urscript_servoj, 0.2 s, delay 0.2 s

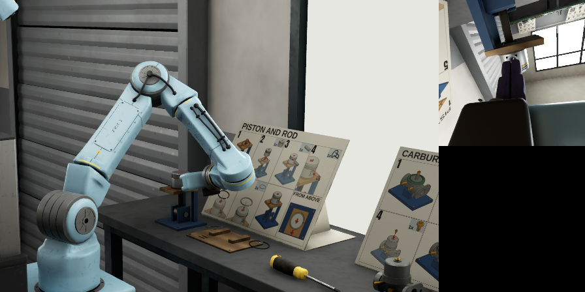R joints 164 -40 120 123 -2 155 -53, 424 -15 124, 0 94 -34, -100 2 3, 0. Torso joints 442. Camera -719 -1497 563, 63 76 -18, 77 -64 1
servoj([2.8644, -0.6936, 2.0941, 2.1391, -0.0309, 2.7087, -0.9188])
rq_move(255)
set_torso([0.442])

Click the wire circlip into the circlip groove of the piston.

servoj([2.8399, -0.6947, 2.0798, 2.1467, -0.0177, 2.7068, -0.9135])
